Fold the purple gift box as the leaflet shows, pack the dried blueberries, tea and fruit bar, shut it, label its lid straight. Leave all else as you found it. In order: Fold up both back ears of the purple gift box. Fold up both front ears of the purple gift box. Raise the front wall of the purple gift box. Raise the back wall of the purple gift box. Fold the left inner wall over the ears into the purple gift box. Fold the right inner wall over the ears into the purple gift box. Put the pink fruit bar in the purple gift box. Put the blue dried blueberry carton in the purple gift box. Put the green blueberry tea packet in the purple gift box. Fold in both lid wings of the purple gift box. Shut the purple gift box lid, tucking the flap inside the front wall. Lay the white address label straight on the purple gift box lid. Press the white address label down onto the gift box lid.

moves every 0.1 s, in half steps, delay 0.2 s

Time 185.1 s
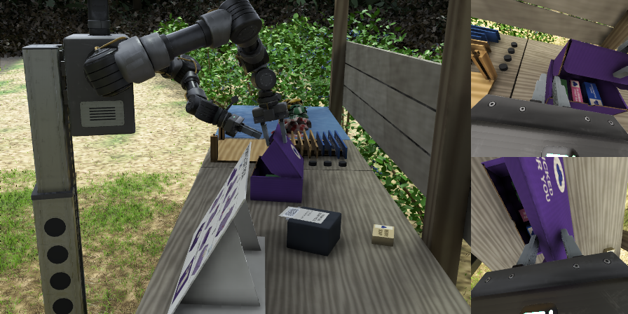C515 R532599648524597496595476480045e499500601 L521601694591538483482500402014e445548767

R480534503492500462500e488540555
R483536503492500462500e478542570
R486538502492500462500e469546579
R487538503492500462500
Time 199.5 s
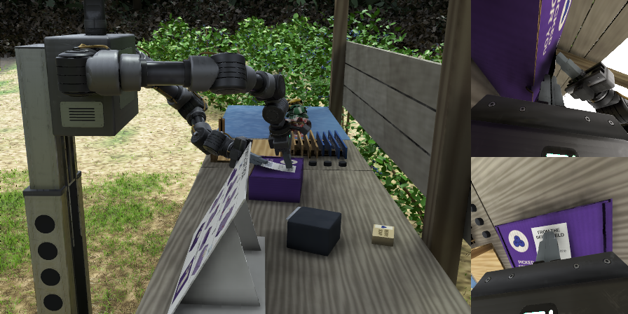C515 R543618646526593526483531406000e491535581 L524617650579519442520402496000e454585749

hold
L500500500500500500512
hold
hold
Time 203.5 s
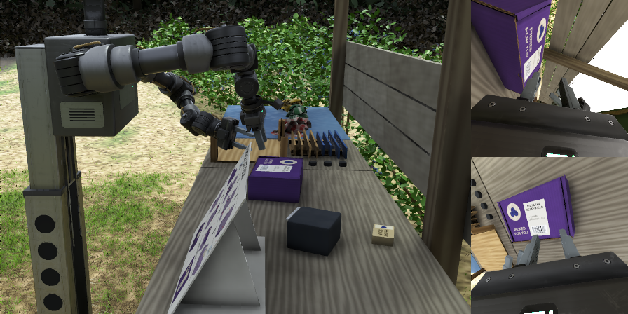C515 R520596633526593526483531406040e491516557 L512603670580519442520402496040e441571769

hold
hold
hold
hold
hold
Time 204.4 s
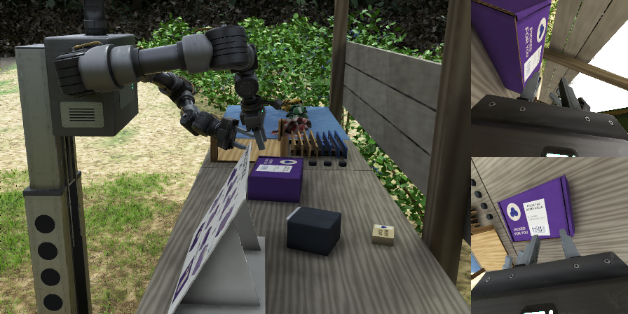C515 R520596633526593526483531406040e491516557 L512603670580519442520402496040e441571769

done
